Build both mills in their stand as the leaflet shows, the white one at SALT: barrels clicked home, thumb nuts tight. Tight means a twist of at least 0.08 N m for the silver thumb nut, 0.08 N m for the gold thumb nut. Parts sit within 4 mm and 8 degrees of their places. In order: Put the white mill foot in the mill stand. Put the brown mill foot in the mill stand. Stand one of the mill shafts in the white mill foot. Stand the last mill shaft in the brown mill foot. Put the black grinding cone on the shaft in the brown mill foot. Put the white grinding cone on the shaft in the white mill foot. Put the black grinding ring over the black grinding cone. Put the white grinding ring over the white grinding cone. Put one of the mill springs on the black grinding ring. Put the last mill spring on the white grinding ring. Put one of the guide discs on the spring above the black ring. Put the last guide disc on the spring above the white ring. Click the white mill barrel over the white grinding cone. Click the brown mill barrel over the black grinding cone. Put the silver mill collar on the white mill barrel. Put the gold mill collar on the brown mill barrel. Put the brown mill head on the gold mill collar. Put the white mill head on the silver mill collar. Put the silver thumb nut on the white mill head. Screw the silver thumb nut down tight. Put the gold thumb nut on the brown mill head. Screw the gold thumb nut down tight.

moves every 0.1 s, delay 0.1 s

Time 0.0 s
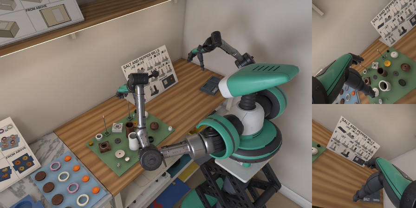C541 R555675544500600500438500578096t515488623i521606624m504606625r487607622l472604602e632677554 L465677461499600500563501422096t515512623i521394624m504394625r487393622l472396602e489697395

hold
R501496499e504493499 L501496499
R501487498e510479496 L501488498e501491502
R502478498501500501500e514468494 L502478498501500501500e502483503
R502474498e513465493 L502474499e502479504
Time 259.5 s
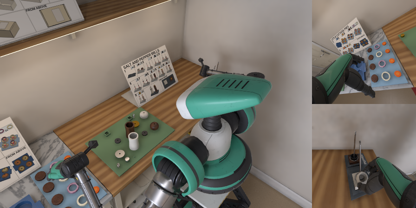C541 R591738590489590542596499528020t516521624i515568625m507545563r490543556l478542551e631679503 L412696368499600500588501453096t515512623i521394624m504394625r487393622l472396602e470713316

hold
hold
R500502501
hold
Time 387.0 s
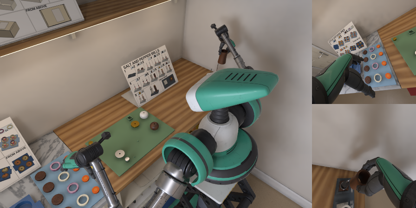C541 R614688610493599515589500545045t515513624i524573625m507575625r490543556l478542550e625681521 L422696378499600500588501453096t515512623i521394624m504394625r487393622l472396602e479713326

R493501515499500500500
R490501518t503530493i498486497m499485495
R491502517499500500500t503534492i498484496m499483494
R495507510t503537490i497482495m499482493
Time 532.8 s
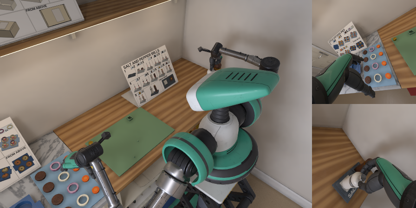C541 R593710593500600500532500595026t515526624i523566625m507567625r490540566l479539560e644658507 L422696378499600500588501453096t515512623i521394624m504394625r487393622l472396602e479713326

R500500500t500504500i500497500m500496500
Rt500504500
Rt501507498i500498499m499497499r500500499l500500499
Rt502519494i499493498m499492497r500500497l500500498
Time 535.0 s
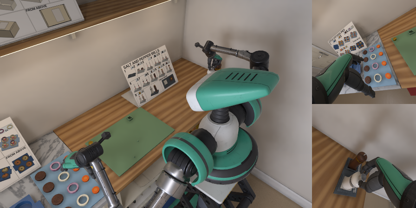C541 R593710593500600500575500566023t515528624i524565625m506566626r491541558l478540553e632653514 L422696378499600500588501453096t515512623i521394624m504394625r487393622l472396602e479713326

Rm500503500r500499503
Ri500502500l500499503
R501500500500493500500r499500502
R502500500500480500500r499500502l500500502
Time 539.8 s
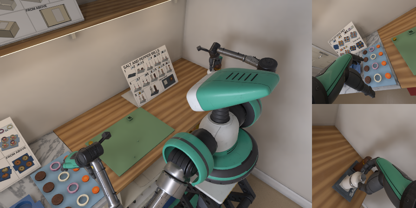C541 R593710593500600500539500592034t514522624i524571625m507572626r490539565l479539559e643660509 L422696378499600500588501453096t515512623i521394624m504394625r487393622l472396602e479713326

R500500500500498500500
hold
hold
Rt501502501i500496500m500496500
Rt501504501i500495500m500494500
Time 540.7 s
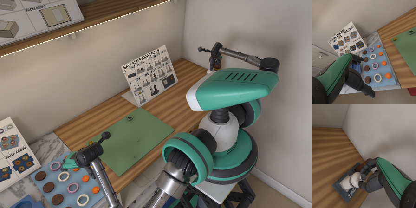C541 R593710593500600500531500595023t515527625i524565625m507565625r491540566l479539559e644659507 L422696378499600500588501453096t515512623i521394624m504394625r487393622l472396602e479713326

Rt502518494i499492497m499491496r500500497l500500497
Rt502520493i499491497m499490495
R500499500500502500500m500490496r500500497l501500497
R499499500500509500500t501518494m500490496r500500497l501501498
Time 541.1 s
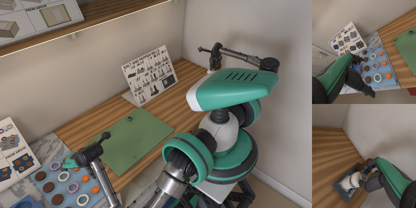C541 R593710593500600500532500595017t516531624i524562624m506564625r491540563l479539557e644659507 L422696378499600500588501453096t515512623i521394624m504394625r487393622l472396602e479713326

R500499500500516500500l501501498
R501500500500520500500r499500497l500500498e489507511
R502500500500525500500t501517494l500500498
R501499499500530500500t501516495i499494498m500491497r500501497l500500498
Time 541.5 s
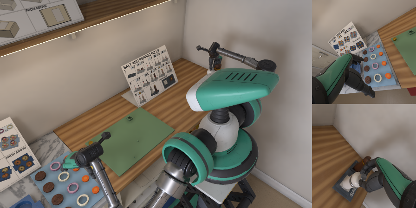C541 R592710593500600500546500589016t515531624i524562624m506563625r491540560l479540555e642663511 L422696378499600500588501453096t515512623i521394624m504394625r487393622l472396602e479713326

R499499499500525500500t501515495r500501498l500501498
R498499500500513500500
Rt502514496r500501499l500501499
Ri499495499m499491497l500501499
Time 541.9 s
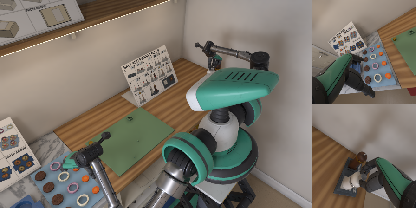C541 R592710593500600500575500566017t514531624i524562624m507564625r490541557l479541552e633654514 L422696378499600500588501453096t515512623i521394624m504394625r487393622l472396602e479713326

Rr500501499
Rt501507498i499498499m500496498
Rt499500500i500500499m501500500r500499500l500499501
Rt500499500i500501500m501501500r500499501
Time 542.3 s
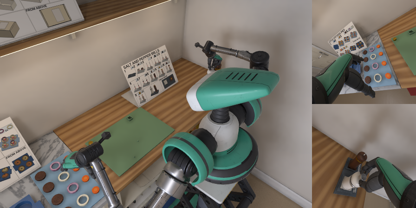C541 R593710593500600500575500566018t515530624i524562624m506564625r490542556l478542551e633654514 L422696378499600500588501453096t515512623i521394624m504394625r487393622l472396602e479713326

Rt500499500i500501500m500502500
Rt500499500i500502500m500502500
Rt500498500i500503500m500503500
Rt500495500i500506501m500505500r500500503l500500502
Rt501495500r500499504
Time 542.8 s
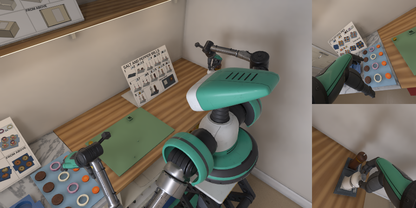C541 R593710593500600500575500566023t514528624i524565624m507567625r491541557l478541552e633654514 L422696378499600500588501453096t515512623i521394624m504394625r487393622l472396602e479713326

Ri500504501l501499505
Rm499501500r500500505
R500500499500492500500t500499500l500500503
R501500499500478500500i500501500r499501503l500500502
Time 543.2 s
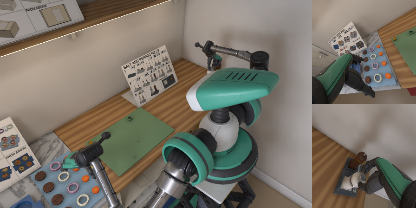C541 R593710593500600500575500566032t515523624i524570626m507571625r491540562l479540557e633654514 L422696378499600500588501453096t515512623i521394624m504394625r487393622l472396602e479713326

R501500499500472500500r499500502
R496501499500475500500e519555496
R496502500500481500500r500500501l500499501e508565499
R499502500500484500500e501560498
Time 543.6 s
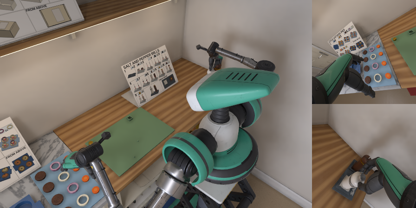C541 R593709593499600500553500585033t515523624i524571626m506571625r490540565l478540559e642669511 L422696378499600500588501453096t515512623i521394624m504394625r487393622l472396602e479713326

R504502500500487499500
R502499499500492500500
Rl501500500
hold
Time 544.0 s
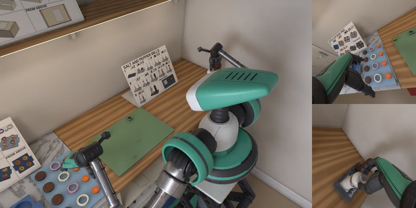C541 R592710593500600500532500595033t515523624i524571626m506571625r490540566l478539559e642687510 L422696378499600500588501453096t515512623i521394624m504394625r487393622l472396602e479713326

hold
hold
Ri500498500m500499500
Rt500504500i500494500m500495500
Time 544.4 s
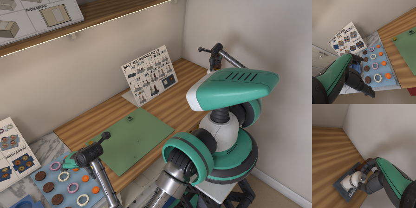C541 R592710593499600500532500595033t515523624i524571626m506571625r490540566l479539559e642687510 L422696378499600500588501453096t515512623i521394624m504394625r487393622l472396602e479713326

hold
Rt500504500i500494500m500495500
Rt500504500m500495500
hold
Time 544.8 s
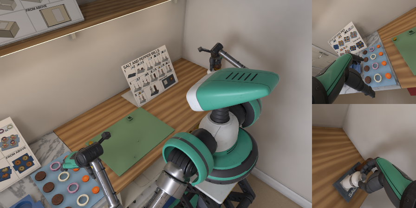C541 R592710592499600500532500595024t515526624i524565626m506566625r490540566l479539559e642687510 L422696378499600500588501453096t515512623i521394624m504394625r487393622l472396602e479713326

Rt500504500
Rt500505499i499496499m500497499
Rt501513496i499492497m500494497r500500497l500500498
Rt501516495i498491497m500492496l501500497
Rt501513496i499493498m500493497r500500497
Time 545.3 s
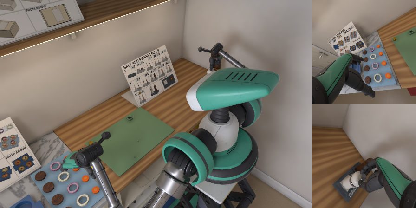C541 R592710592499600500532500595018t515529624i524562625m506563625r490540565l479539559e642687510 L422696378499600500588501453096t515512623i521394624m504394625r487393622l472396602e479713326

R499499500500507500500t501510498i499495499m500494498r500500497l501501497
R500499501500518500500t501509498r500500497
R502498501500527499500m500495499r500500497l500500498e494425505
R503498501501532499500r500500497l500500498
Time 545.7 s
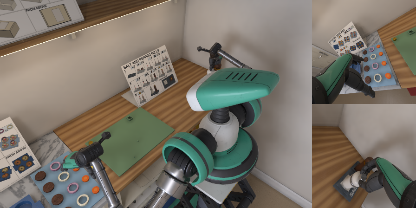C541 R592710593499600500542501591017t514529624i524561625m506563625r490540561l479540555e642679511 L422696378499600500588501453096t515512623i521394624m504394625r487393622l472396602e479713326

R498499500501531500500l500500498
R498498500500520501500t502509498i499496499r500501498l500501498
Rt502507498i500497499m499496498r500501498
R501499500t502504499i500499500m500497499r500502499l500501499
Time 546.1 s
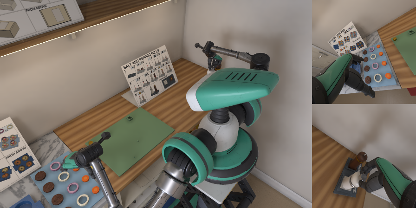C541 R592710593500600500574500567017t514529624i524561625m507563626r490540558l479540553e634656514 L422696378499600500588501453096t515512623i521394624m504394625r487393622l472396602e479713326

Rt502503499m500498499r500502500l500500501
Rr500501502
Rt501504499
Rt500502500i500499500m500499500r500499500
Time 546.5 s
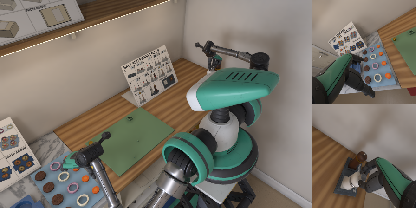C541 R593710593499600500575501566018t515529624i524561626m506563625r490542558l478541553e633656514 L422696378499600500588501453096t515512623i521394624m504394625r487393622l472396602e479713326

Rt499500500i500501500m500499500r500500499l500500499
Rt500499500m500501500
Rt500498500i500502500m500502500r500500499
R500499500t500498500i500503500m500503500
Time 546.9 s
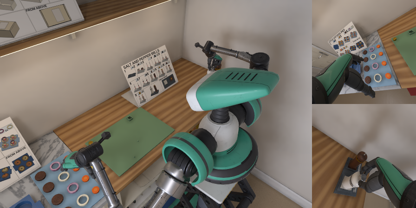C541 R592710593499600500575501567020t515527624i524562626m506563626r490542558l478540552e634656514 L422696378499600500588501453096t515512623i521394624m504394625r487393622l472396602e479713326

Rt500497500i500504500m500504500
Rt500494500i500508500m500507500r500500502l501499502
Rt500497500l501498503
Rm500503500r500499506l501499505
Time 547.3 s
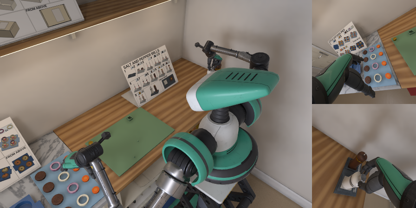C541 R592710593499600500575501567026t515525624i524566626m507567626r490542558l478540552e633656514 L422696378499600500588501453096t515512623i521394624m504394625r487393622l472396602e479713326

hold
R500500500500491500500r500499505l500500502
R501500500500477500500l500500502
R501501499500470500500
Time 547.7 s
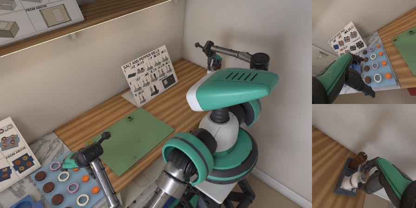C541 R592710593500600500572501570034t515522624i524571626m507572626r491540564l479539557e635657514 L422696378499600500588501453096t515512623i521394624m504394625r487393622l472396602e479713326

R498501499500470500500e517576494
R497502499500473500500l500500501
R500502500500483500500
R501500500
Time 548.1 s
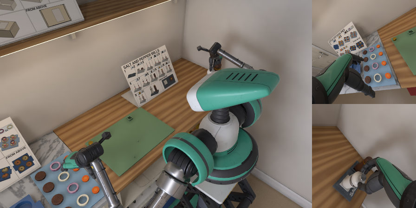C541 R592710593499600500537501593034t515522624i524571626m507572626r491540566l479539559e642684511 L422696378499600500588501453096t515512623i521394624m504394625r487393622l472396602e479713326

hold
hold
hold
hold
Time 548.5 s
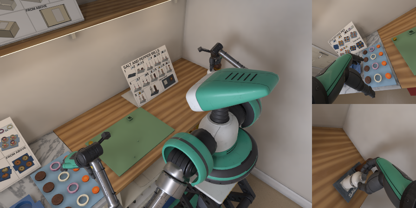C541 R592710593499600500531500595034t515522624i524571626m507572626r491540566l479539559e642688510 L422696378499600500588501453096t515512623i521394624m504394625r487393622l472396602e479713326

hold
hold
Rt500505500i500494500m500494500
hold
Ri500494499m500494499
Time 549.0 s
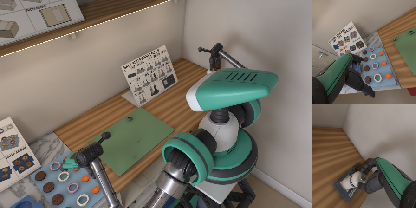C541 R592710593499600500532500595028t515525624i524568626m507569626r491540566l479539559e642688510 L422696378499600500588501453096t515512623i521394624m504394625r487393622l472396602e479713326

Rt500504500i500495499m500495499
Rt500504500i500497500
Rt500503499i499499500
Rt501512497i499496499m499494498r499500498l500501498
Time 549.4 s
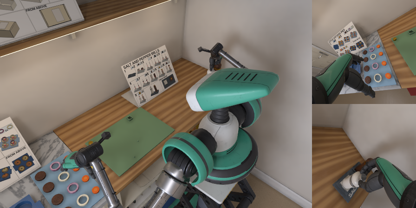C541 R592710593499600500532500595020t515528625i524563625m507564625r491540566l479539559e642688510 L422696378499600500588501453096t515512623i521394624m504394625r487393622l472396602e479713326

Rt501516495i499493498m499492497r500500497l501500497
R500500500500504500500t501514496i499494498r500500497l501501497
R499499500500512500500t501512497m500492497r500500497l501501498
R500499500500519500500t501511497r500500497l501500498e501441504
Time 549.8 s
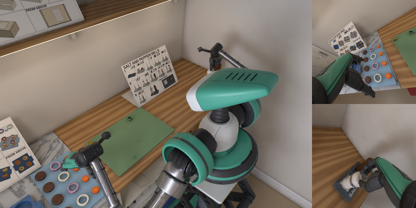C541 R592710593499600500536500593016t515531624i524561625m506563625r490540563l479540556e642687511 L422696378499600500588501453096t515512623i521394624m504394625r487393622l472396602e479713326

R503498501500524499500t501510497i499496499r500500497l500500498e493422503
R504498501500530500500t501512497r500500497l500500498
R498499500500529500500i499495499l500500498
R497498501501518500500r500501498l500501498
